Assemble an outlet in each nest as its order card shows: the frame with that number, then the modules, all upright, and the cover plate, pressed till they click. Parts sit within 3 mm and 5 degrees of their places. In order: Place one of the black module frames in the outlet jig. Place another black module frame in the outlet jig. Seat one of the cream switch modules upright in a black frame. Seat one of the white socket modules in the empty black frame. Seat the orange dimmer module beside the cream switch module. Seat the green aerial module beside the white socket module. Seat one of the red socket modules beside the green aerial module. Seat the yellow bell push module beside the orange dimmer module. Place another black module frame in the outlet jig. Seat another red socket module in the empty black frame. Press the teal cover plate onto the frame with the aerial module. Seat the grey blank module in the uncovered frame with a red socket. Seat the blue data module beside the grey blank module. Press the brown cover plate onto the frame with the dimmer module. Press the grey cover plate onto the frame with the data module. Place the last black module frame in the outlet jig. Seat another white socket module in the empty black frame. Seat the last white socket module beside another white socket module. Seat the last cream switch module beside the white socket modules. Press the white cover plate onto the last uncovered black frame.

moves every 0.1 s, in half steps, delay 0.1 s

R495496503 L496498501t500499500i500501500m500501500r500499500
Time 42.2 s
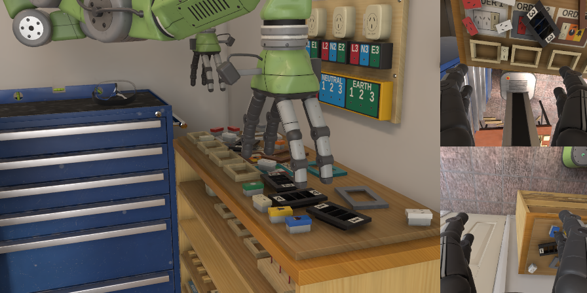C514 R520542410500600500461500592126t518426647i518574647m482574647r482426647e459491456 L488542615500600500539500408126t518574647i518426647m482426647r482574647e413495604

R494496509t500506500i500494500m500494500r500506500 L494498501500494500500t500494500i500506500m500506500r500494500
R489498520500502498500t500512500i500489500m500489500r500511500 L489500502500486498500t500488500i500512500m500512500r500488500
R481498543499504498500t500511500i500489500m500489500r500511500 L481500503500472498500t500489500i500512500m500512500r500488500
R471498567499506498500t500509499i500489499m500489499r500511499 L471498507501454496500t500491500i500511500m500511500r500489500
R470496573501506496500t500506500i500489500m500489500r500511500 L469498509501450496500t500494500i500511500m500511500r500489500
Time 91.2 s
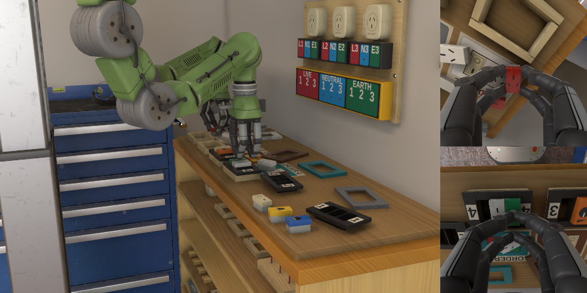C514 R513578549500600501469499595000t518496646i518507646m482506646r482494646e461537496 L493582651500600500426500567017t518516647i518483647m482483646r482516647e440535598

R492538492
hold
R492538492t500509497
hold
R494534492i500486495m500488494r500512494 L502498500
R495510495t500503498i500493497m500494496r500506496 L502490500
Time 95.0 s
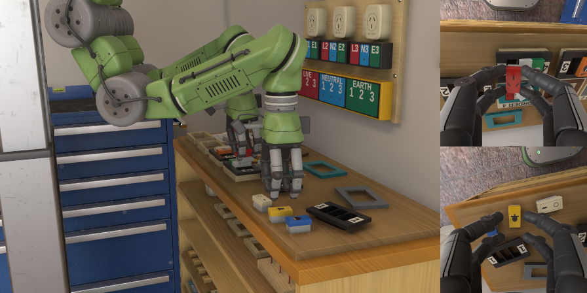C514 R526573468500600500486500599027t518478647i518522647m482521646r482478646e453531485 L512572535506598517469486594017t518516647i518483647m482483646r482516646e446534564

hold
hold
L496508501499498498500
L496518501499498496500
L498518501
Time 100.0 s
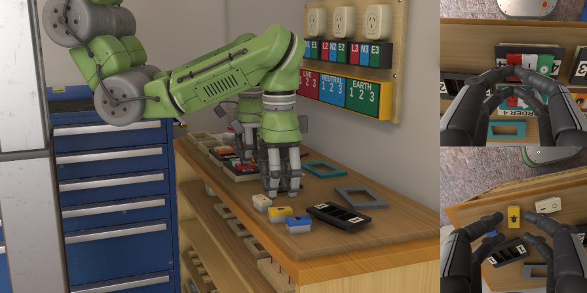C514 R525573468501600500486500599027t518478647i518522647m482521646r482478646e453531485 L516578538501600498469502595000t518506645i518496645m482495646r482506646e448535568

hold
hold
R502508500 L493510504t500495499i500509497m500509496r500491496
R502518500 L496486501504502501500t500512502i500490502m500489501r500510501
R502520500 L501478496502508499500t500531502i500468502m500468502r500531502
R500520502 L506474491501518496500t500532501i500460501m500461501r500538501
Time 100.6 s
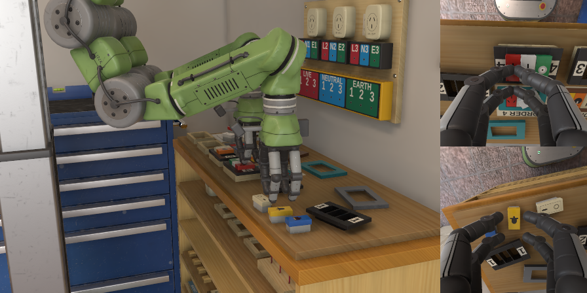C514 R526575468500600500486500599027t518478647i518522647m482521646r482478646e453532485 L516577538499600500470500595000t518508646i518495646m482494646r482507646e448535568

R495520503 L508480485500534498500t500527499i500468499
R493520502 L512482476498552500500r500516498
R496518501 L521490466500570500500m500494499
R500516500t500503500i500497500m500498500r500502500 L528496460500584500500
R500512500t500505500i500495500m500495500r500505500 L531500456500592500500t500501500i500499500
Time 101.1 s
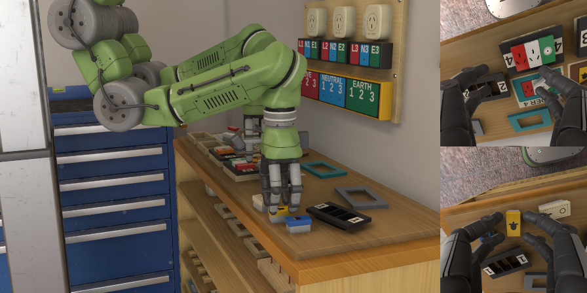C514 R525580468500600500486500599027t518478647i518522647m482521646r482478646e452534486 L520572533500600500508500600072t518544647i518456647m482456647r482544647e453532564

Rt500505500 L532500454498596500500
Rt500505500i500495500m500495500r500505500 L529498456499594498500
R496500501t501500500i500499500m500501500r500505500 L526496459499590498500
Rt500503499i500495499m500496499r500504499 L523498464499578498500
Rt500507497i500490496m500491496r500508496 L519498472498562500500
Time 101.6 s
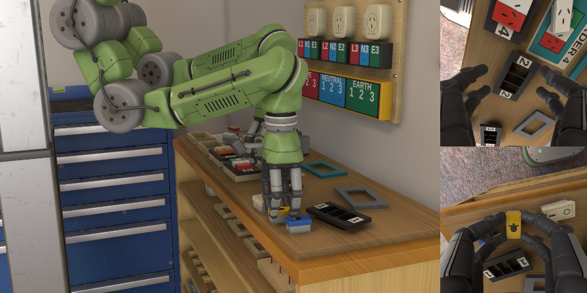C514 R526582468500600500486500599020t518482647i518518647m482518647r482482647e452535486 L529572520500600500581500558074t518545647i518455647m482455647r482545646e462525557

Rt500510496i500485494m500485494r500512495 L513498482500542500500
Rm500486495 L507498489500524498500
Ri500487495 L501498496499512498500
hold
hold
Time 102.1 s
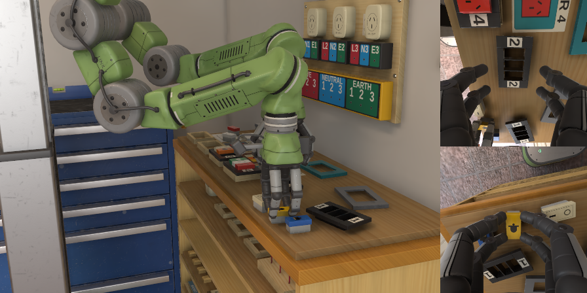C514 R526582468500600500486500599017t518483646i518517646m482517646r482483646e452535486 L532572515500600500597500526074t518545647i518455647m482455647r482545646e466522554

hold
L498510500
L498522500
L498528500
L500526500
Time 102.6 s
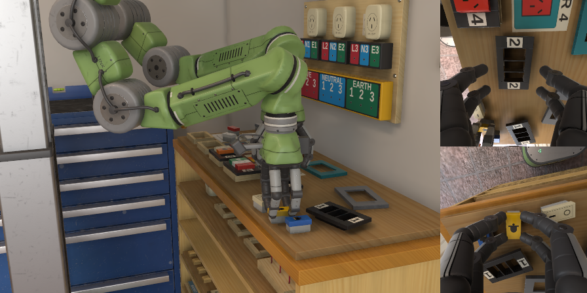C514 R526582468500600500486500599017t519483646i518517646m482517646r482483646e452535486 L532575515500600500597500526074t518545647i518455647m482455647r482545646e466522554

L500528500
L498528501
L498524501
L498518501t500497500i500503500m500502499r500497500
R498498501 L498512501t500495500i500505500m500504499r500495500
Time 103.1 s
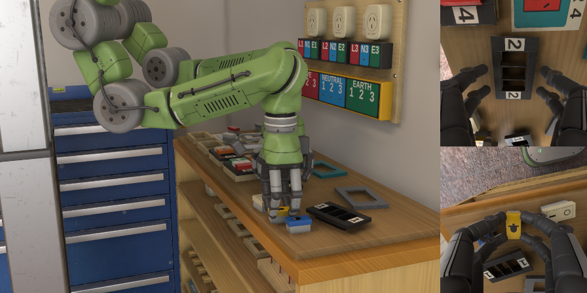C514 R526582468500600500486500599017t519483646i518517646m482517646r482483646e452535486 L532582515500600500597500526074t518545647i518455647m482455647r482545646e465523554

L498508501i500505500m500505500r500495500
L498502501t500495500i500505500m500505500r500495500
Lt500495500i500505500m500505500r500495500
Lt500495500i500505500m500505500r500495500
Lt500499500i500501500m500501500r500499500
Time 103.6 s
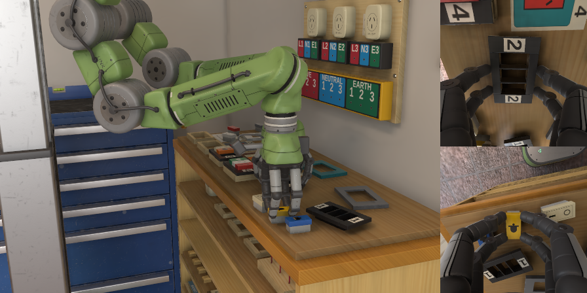C514 R526582468500600500486500599017t519483646i518517646m482517646r482483646e452535486 L532584515500600500597500526062t518539647i518461647m482461647r482539646e465523554

L498496501t500496499i500507499m500507499r500494499
L498490501t500492499i500512499m500512499r500489499
L498478501t500490498i500515498m500515498r500485498
L498462501r500486498
L498448501
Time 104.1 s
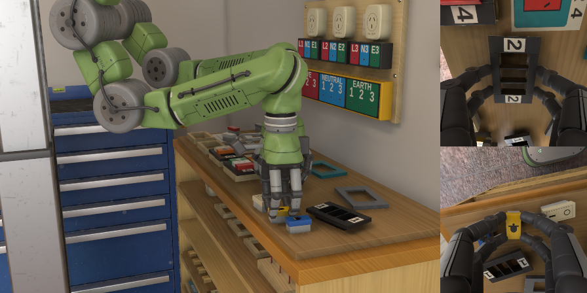C514 R526582468500600500486500599017t519483646i518517646m482517646r482483646e452535486 L532581515500600500597500526059t518537646i518462647m482462646r482538646e465523554

L493446511
L487454521
L477470544
L467486568502498500500
L454496594
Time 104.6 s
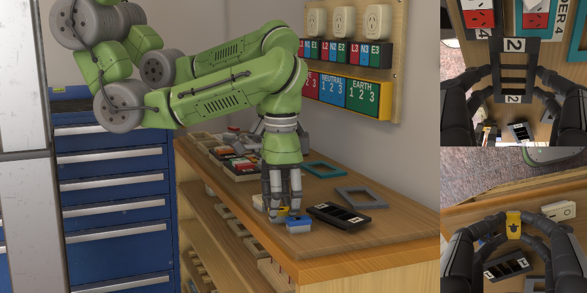C514 R526582468500600500486500599017t519483646i518517646m482517646r482483646e452535486 L529570522501600499597499526059t518537646i518462647m482462646r482538646e463524557

L446500612500498502500
L441500622500498502500
L438500627
L438502629502498500500
Re500502500 L438502629e424500543
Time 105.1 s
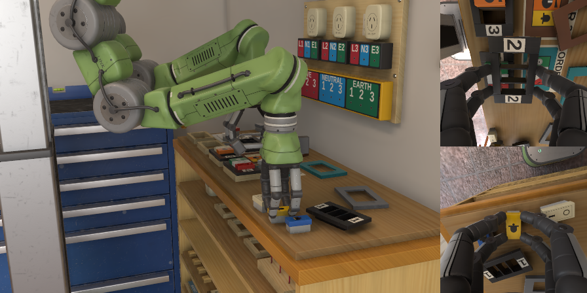C514 R526582468500600500486500599017t519483646i518517646m482517646r482483646e452535486 L515570552501600499596499528059t518537646i518462647m482462646r482538646e446532572

L438502629503498503500
L438502627
L439506625502498500500
L442508620502498500500
L448512603
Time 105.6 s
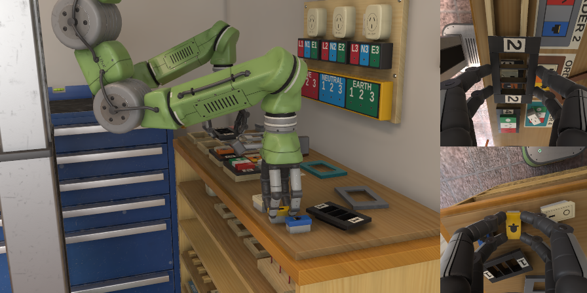C514 R526582468500600500486500599017t519483646i518517646m482517646r482483646e452535486 L499571586501600499596499530059t518537646i518462647m482462646r482538646e427532580

L459516583
L472516557
L481512535502498500500
L490506516
Ri501487495m501488496r501512496
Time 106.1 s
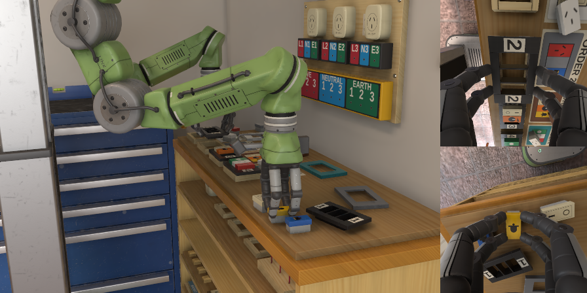C514 R526582468500600500486500599017t519483646i518517646m482517646r482483646e452535486 L491574603501600499595500531059t518537646i518462647m482462646r482538646e420532580

hold
hold
hold
R498490501 L498508501
R498478501 L498516501
R498462500 L498518500
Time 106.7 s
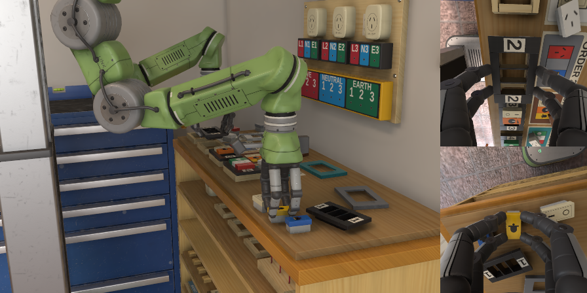C514 R526581469500600500486500599017t519483646i518517646m482517646r482483646e452535486 L491575603500600500595500531059t518537646i518462647m482462646r482538646e420533579

R498448501 L500518500500502500500
R496446509 L498520500
R493452521502500500500 L498522500
R487470546504498501500 L498518500
R480486571504496499500 L498514501500500500500t500493500i500510499m500510499r500490499
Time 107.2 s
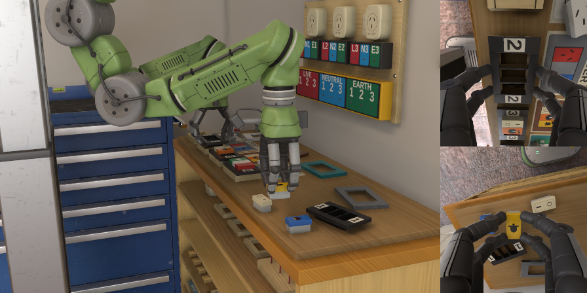C514 R525570471501600500486500599017t519483646i518517646m482517646r482483646e453531485 L491581603500600500595500530059t518537646i518462647m482462646r482538646e420534579

R473494601505494497500 L498508501t500498500i500504500m500504500r500496500
R468498622507494498500 Lt500501500i500499500m500499500r500501500
R463500633509494498500 L496502499t500501500i500499500m500499500r500501500
R462500639509492498500i501487495m501488496r501512496 Lt500502500i500498500m500498500r500502500
R461500643509492498500t499509497i501487495m501488496r501512496 Lt500502500i500498500m500498500r500502500
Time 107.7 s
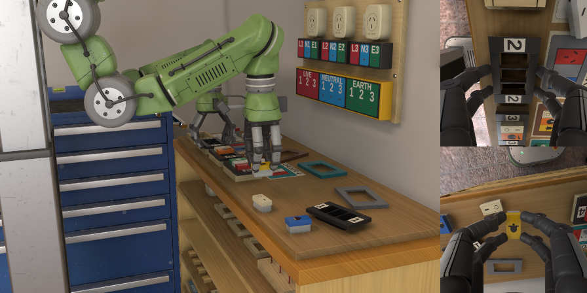C514 R518568498502600504481496598017t519483646i518517646m482517646r482483646e446532485 L491583603500600500595500530062t518539647i518461647m482461647r482539647e419535579

R463500643509494498500i501487495m501488496r501512496 Lt500505500i500495500m500495500r500505500
R463500643509494496500i501487495m501488496r501512496 Lt500505500i500496500
R463500643511492497500i501487495m501488496r501512495 Lt500503500
R463500641511492497500i501487495m501488495r501512495 Lr500501500
R465504634509494498500i501487496m501488496r501512496
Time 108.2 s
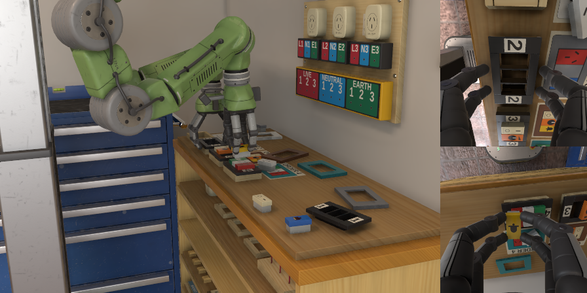C514 R509568537505599510475492596017t518483646i518517646m482517646r482483646e451536485 L491583603500600500595500530072t518545647i518457647m482456647r482544647e419535579

R470512616509494498500i501487495m501488496r501512496
R475518593509494498500
R483514562
R489508536504498499500
R494504517
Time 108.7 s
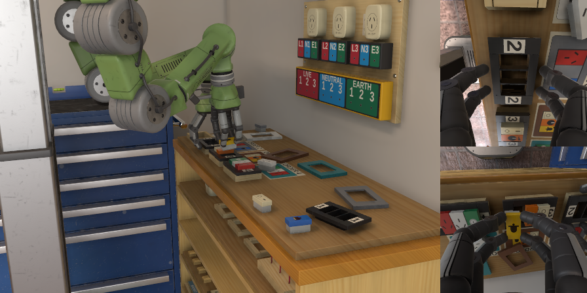C514 R502571565507599515470488595017t518483646i518517646m482517646r482483646e458538495 L491583603500600500595500530072t518545647i518456647m482456647r482544647e419535579

hold
hold
R500498498502500500500
hold
hold
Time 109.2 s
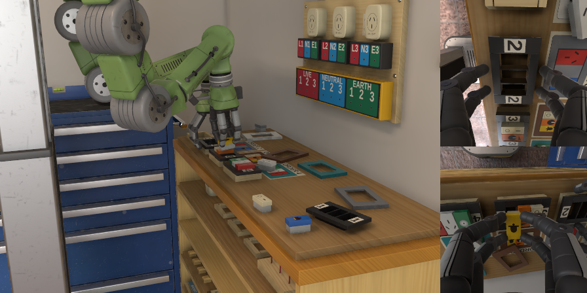C514 R501572567507598516469486594017t518483646i518517646m482517646r482483646e458538496 L491583603500600500595500530072t518545647i518456647m482456647r482544647e419535579

hold
L498498500
R499500498
R499500496
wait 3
R498508500500500498500e500514502 L499490498e506508501
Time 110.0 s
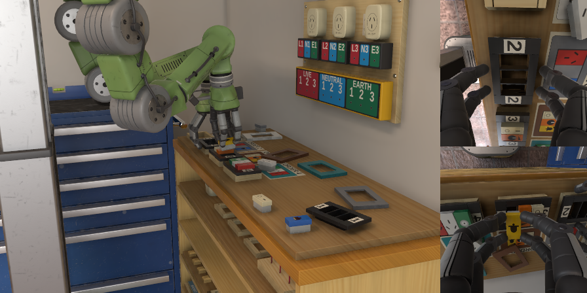C514 R501572567506598517469486594017t518483646i518517646m482517646r482483646e458538496 L491583603500600500595500530072t518545647i518456647m482456647r482544647e419535579

R498514500501500496500 L499478498
R500516502 L498462500
R501512502 L498448500t500497500i500503500m500503500r500497500
R500510500 L499450498t500492500i500508500m500508500r500492500
R499506498 L500456498t500488500i500512500m500512500r500488500
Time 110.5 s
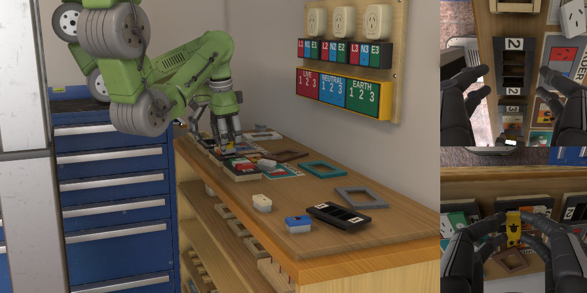C514 R502575567508598517469486594017t518483646i518517646m482517646r482483646e458540495 L491576603500600500595500530071t518544647i518457647m482456647r482544647e420534580

R497504495 L498474500t500488500i500512500m500512500r500488500
R496502493498500501500e497502495 L498488500t500488500i500512500m500512500r500488500e500486500
R497502497486500505500e500502500 L499496498t500498500i500502500m500502500r500498500e498486500
R501502504475500508500 Lt500495498i500508498m500508498r500492498
R502504509473500510500 Lt500496500i500504500m500504500r500496500
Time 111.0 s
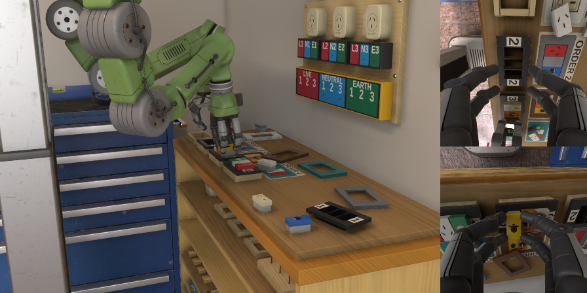C514 R501577566507599514469489595017t518484646i518517646m482517646r482483646e458540496 L491569603500600500595500530041t518528647i518472647m482471647r482529647e421530580

R502502509477500509500 Lt500497499i500504499m500504499r500496499
R501500504 Lt500495500i500507499m500507499r500493499
R498500500500500500500t500507497i500490497m500490497r500509497 Lt500501500i500499500m500499500r500501500
Rt500502499i500497499m500497499r500503499 Lt500497500i500504500m500504500r500496500
R499500498t500499500i500501500m500501500r500499500 Lt500500501i500498501m500498501r500501501
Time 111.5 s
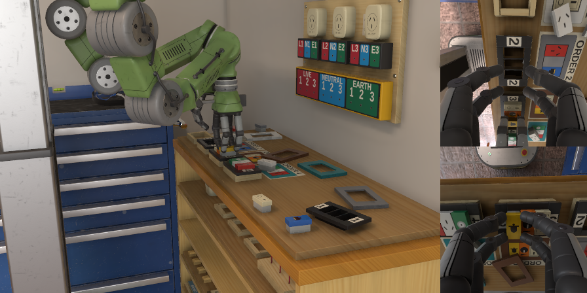C514 R502577568501600499470501595017t518483646i518517646m482517646r482483646e463537505 L491570603500600500595500530029t518524646i518478645m482478645r482523645e421530580

Rt500499500i500501500m500501500r500499500 Lt500497500i500504500m500504500r500496500
Rt500498500i500502500m500502500r500498500 Lt500501501i500498501m500498501r500501501
Rt500498500i500502500m500502500r500498500 Lt500501500
Rt500498500i500503500m500502500r500497500
Rm500501500r500499500 Lm500499500
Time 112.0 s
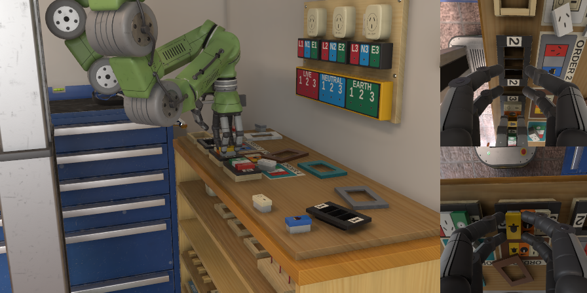C514 R502577568501600500470501595022t518481647i518519646m482520646r482481646e463537505 L491570603500600500595500530031t518524647i518477647m482477647r482523647e421530580

Ri500503500 Lr500501500
Ri500503500
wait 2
Ri500500501
hold
L499498498
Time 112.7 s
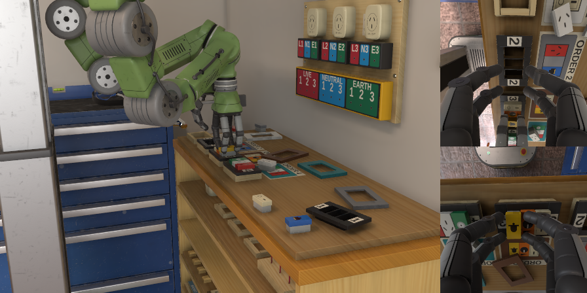C514 R502577568501600500470501595026t518480647i518522646m482520646r482480646e463537505 L491570603500600500595500530032t518524646i518476647m482476647r482524647e421530580

hold
hold
R499488498 L499500498
R500476498t501503500i500497500m500498500r500502500
R504478501t501505500i500494500m500495500r500504500
R506488501r500504500 L499498498
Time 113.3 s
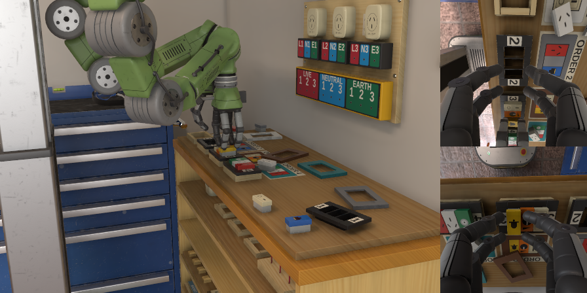C514 R502574568501600500470501595023t518481647i518521647m482520646r482480646e463536506 L491570603500600500595500530032t518524646i518476647m482476647r482524647e421530580

R508494502t500505500i500495500m500495500r500504500
R508496502t500505500i500494500m500495500r500504500
R508498502500500502500t500505500i500494500m500495500r500504500
R508500500t500505500i500494500m500495500r500504500
R510500500t500505500i500494500m500495500r500504500
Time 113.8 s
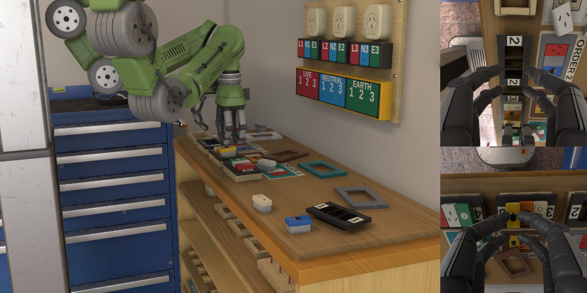C514 R505573569500600499470501595007t519489647i518512647m482512647r482486646e465535507 L491570603500600500595500530032t518524646i518476647m482476647r482524647e421530580

R508500502t500505500i500494500m500495500r500504500
R504500501502500500500t500505500i500494500m500495500r500505500
R500502498m500495500r500505500
R499508498r500505500
R499514498t500503499i500495498m500498499r500502499
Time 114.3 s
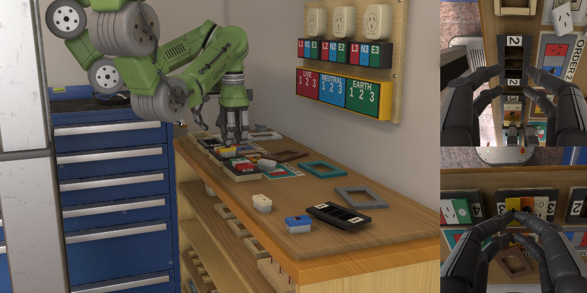C514 R506574569500600500470500595000t519494647i518507648m482506647r482492647e466535508 L491570603500600500595500530032t518524646i518476647m482476647r482524647e421530580

R497520497t500505498i500492497m500495498r500505498
R495528495t500508497i500489495m500491496r500508496
R496530493t500512495i500484492m500486493r500514494
R494534490
R494534490t500511495r500513494
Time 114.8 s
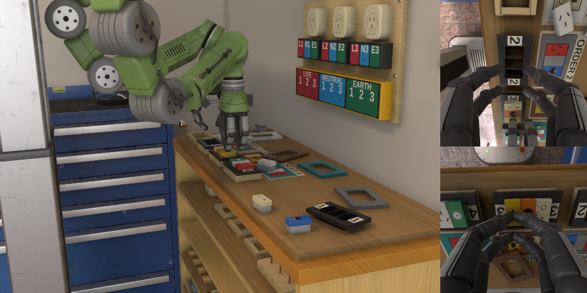C514 R506577569500600501470499595000t518495647i518506647m482505646r482493646e466536507 L491569602500600500595500530032t518524646i518476647m482476647r482524647e421530580

R494538490
R494538490
R494538490
hold
hold
R495510495t500504499i500491497m500493497r500506497 L505500514500498500500
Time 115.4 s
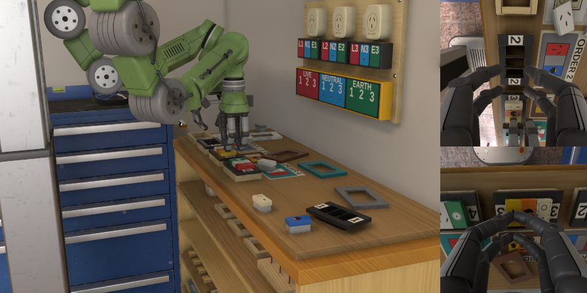C514 R506578569499600501469499595000t518495646i518506646m482505646r482493646e466536507 L490569602500600500595500530032t518524646i518476647m482476647r482524647e421530580

R499486498t500477506i500519506m500522505r500479505 L512500528500496500500
R509476498t500449505i500553504m500555504r500447504 L519498550500494500500
R518474492t500442501i500563500m500564500r500438500 L524498572500490500500
R534482479t500453495i500549495 L530498596502486499500
R553486470500498498500t500476494i500524494m500524494 L536498614502484499500
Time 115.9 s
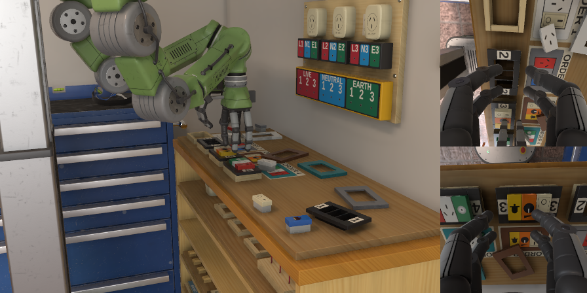C514 R508574569500600500470500595079t518452652i518547653m482547653r482452652e467535508 L495570613500600499594501534032t518524646i518476647m482476647r482524647e427529583

R577490461 L539500625502482500500
R593496455500498500500 L541502625502482500500
R600500452498496500500 L535506608502484499500
R601500449t500501500 L529510585502488499500
R599498448500498498500 L517510556502492499500
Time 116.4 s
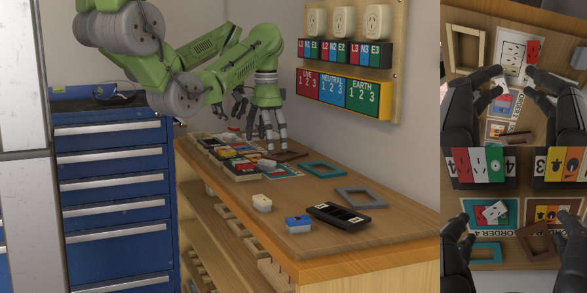C514 R529573559500600500467500595126t518428646i518571647m482571647r482430647e476533508 L505571644499600499587501548032t518524646i518476647m482476647r482524647e446526599

R595496449500498498500 L508506533
R581496456500498498500 L501502513502498499500
R564498466500498498500
R543500477
R524500485
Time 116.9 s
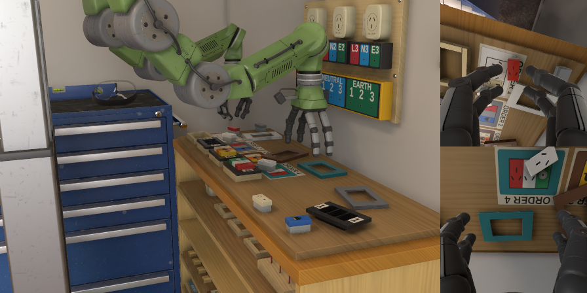C514 R553573547500600500465500594125t518429646i518571647m482571647r482430647e489528508 L508573653500600500585500552032t518524646i518476647m482476647r482524647e450525604

R510498492
L499498498
hold
hold
R499512498 L499508498
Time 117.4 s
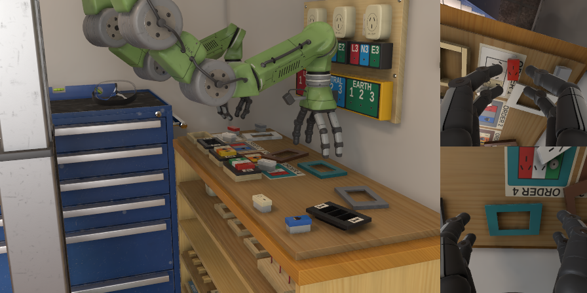C514 R557573545500600500465500594125t518429646i518571647m482571647r482430647e491527508 L508573653500600500585500552032t518524646i518476647m482476647r482524647e450525604

R499524498 L499516498
R499530498500498500500 L499522498
R499532498 L499522498
R498534500500500500500 L498524500500502500500
R498532500 L498522500
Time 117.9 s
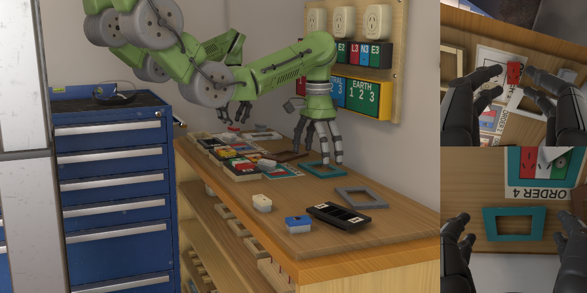C514 R557579545500600500465500594126t518429646i518571647m482571647r482430647e490528508 L508577653500600500585500552032t518524646i518476647m482476647r482524647e449526604

R499528498 L497518497
R499522498t500503500i500497500m500497500r500502499 L499514498t500498500i500503500m500503500r500497500
R499514498t500505500i500495500m500495500r500504499 L499510498t500495500i500505500m500505500r500495500
R499508498t500505500m500495500 L499504498i500506500r500495500
Rt500504500i500496500m500495500r500505500 L499500498t500495500i500506500m500505500r500495500
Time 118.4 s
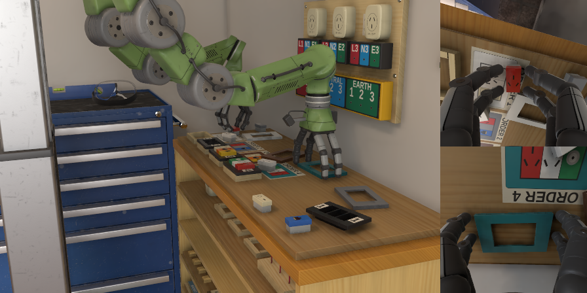C514 R557586545500600500465500594120t518432647i518568647m482568647r482432647e490529507 L508582653500600500586500551028t518522646i518478647m482478647r482522647e449528604

Rt500503500i500495500m500495500r500506500 Lt500495500i500506500m500505500r500495500
Rm500495500r500506500 Lt500495500i500506500m500505500r500495500
Rt500499501i500498501m500497501r500503501 Lt500499499i500503499m500502499r500497499
Rt500503501i500492502m500492502r500508502 L499498498t500496498i500508496m500507497r500493497
Rt500508502i500486503m500486503r500515503 L499490498t500492496i500513494m500512495r500488495
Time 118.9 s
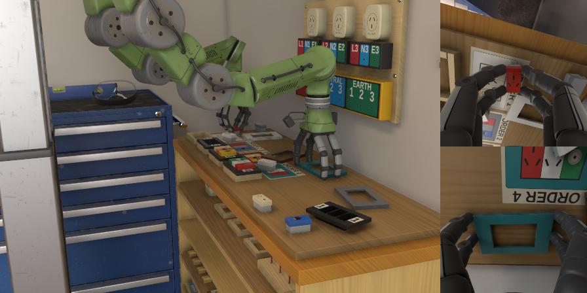C514 R557586545500600500465500594114t518435646i518565646m482565646r482436646e490529507 L508582653500600500586500551019t518518647i518483648m482482647r482518647e449528604

Rt500510502i500484503m500484503r500517503 L499478498t500490497i500514495m500514495r500486495
Rt500508502 L499460498i500513495m500513495r500487495
L497448495500496500500t500491497
Rm500484502 L492446484499486498500
L483456469499474498500
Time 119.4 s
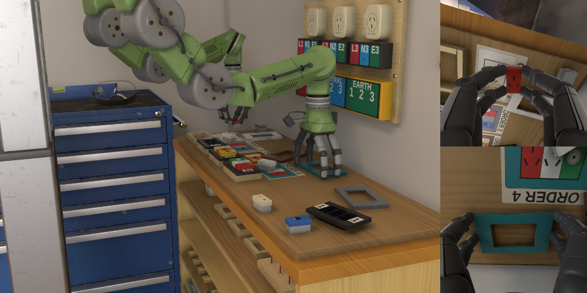C514 R557586545500600500465500594111t518436647i518564647m482564647r482437647e490529507 L508575653500600500585500552017t518517647i518484646m482483646r482517646e449526604

L474472448497456497500
L466486430493438496500
L457496413489422493500
L452500402487412493500
L451504397484408496500
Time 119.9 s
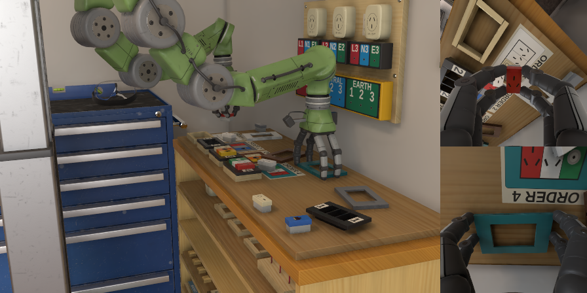C514 R557586545500600500465500594111t518436648i518564647m482563647r482436647e490529507 L500568638506600497553499585017t518517646i518484646m482483646r482517646e439530594

L452506402482412498500
L459512416484424498500
L468518430486438499500
L476516453490458500500
L486512472492476500500
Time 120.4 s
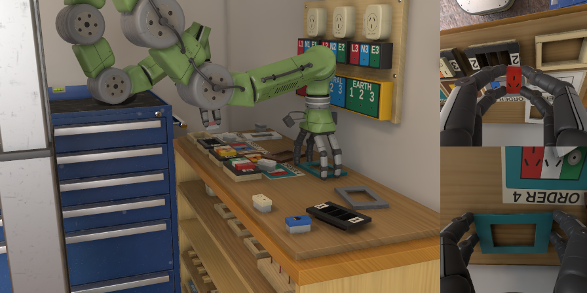C514 R557586545500600500465500594111t518436648i518564647m482563647r482436647e490529507 L489570615514599492482511598017t518517646i518484646m482483646r482517646e421537580

L493506486496488501500
hold
hold
hold
L499508498
